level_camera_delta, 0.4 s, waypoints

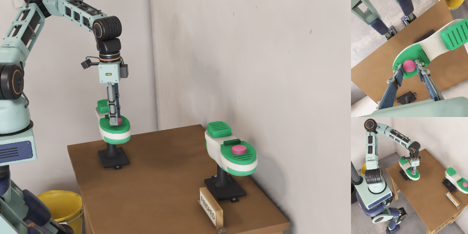R -223 672 1711, 0 100 0, 5 0 100, 38. Camera 876, -2 37 93, 100 5 0

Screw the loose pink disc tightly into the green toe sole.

R501498502501502500514
